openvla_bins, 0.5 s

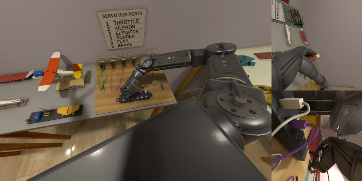R -75 19 488, -78 41 48, -1 75 -66, 3, tips 14 26 91, 16 47 92, 5 38 53, -8 36 47, -18 35 43. L -366 -121 215, 33 -67 67, 88 -4 -48, 81, tips 13 10 103, 18 -89 104, 3 -89 105, -11 -90 102, -24 -88 86. Base. Head -26 60. Camera 489, 0 -49 -87

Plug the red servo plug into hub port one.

128 131 130 150 92 120 0 128 128 128 128 128 128 128 128 128 128 128 128 128 128 128 128 128 128 128 128 128 255 128 128 128 128 128 128 128 128 128 128 128 128 128 128 128 128 128 128 128 128
